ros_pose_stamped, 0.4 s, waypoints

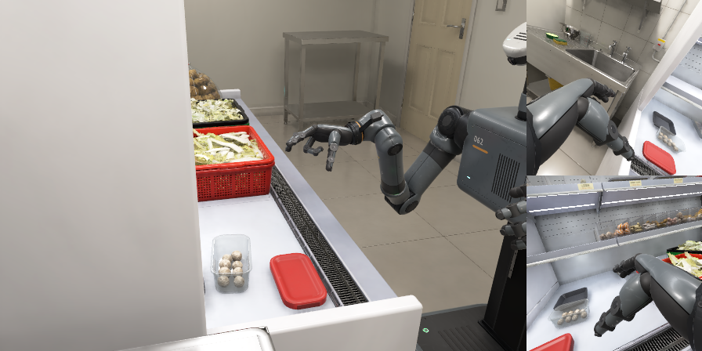R 576 -138 211, 68 51 -53, 72 -60 35, 96, tips 17 -13 122, 29 106 123, 6 107 125, -13 40 67. L 444 402 319, 59 -61 -53, -73 -69 -2, 96, tips 17 13 122, 29 -106 124, 6 -107 125, -18 -107 121. Camera 939 886 622, -21 -89 -40, -97 23 0
right_pose: {position: {x: 0.5764, y: -0.1382, z: 0.2107}, orientation: {x: -0.754, y: -0.442, z: -0.483, w: 0.054}}
right_gripper: {position: 0.0960}
right_thumb: {thumb_x: 0.0168, thumb_y: -0.0130, thumb_z: 0.1218}
right_index: {index_x: 0.0291, index_y: 0.1060, index_z: 0.1235}
right_middle: {middle_x: 0.0056, middle_y: 0.1070, middle_z: 0.1246}
right_ring: {ring_x: -0.0131, ring_y: 0.0401, ring_z: 0.0671}
left_pose: {position: {x: 0.4438, y: 0.4019, z: 0.3187}, orientation: {x: 0.800, y: -0.350, z: 0.452, w: 0.183}}
left_gripper: {position: 0.0960}
left_thumb: {thumb_x: 0.0168, thumb_y: 0.0126, thumb_z: 0.1220}
left_index: {index_x: 0.0291, index_y: -0.1059, index_z: 0.1235}
left_middle: {middle_x: 0.0056, middle_y: -0.1069, middle_z: 0.1246}
left_ring: {ring_x: -0.0180, ring_y: -0.1070, ring_z: 0.1210}

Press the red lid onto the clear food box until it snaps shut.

right_pose: {position: {x: 0.6268, y: -0.0153, z: 0.1477}, orientation: {x: -0.718, y: -0.607, z: -0.340, w: 0.016}}
right_thumb: {thumb_x: 0.0168, thumb_y: -0.0127, thumb_z: 0.1219}
right_ring: {ring_x: -0.0130, ring_y: 0.0402, ring_z: 0.0677}
left_pose: {position: {x: 0.4440, y: 0.4020, z: 0.3184}, orientation: {x: 0.800, y: -0.350, z: 0.452, w: 0.183}}
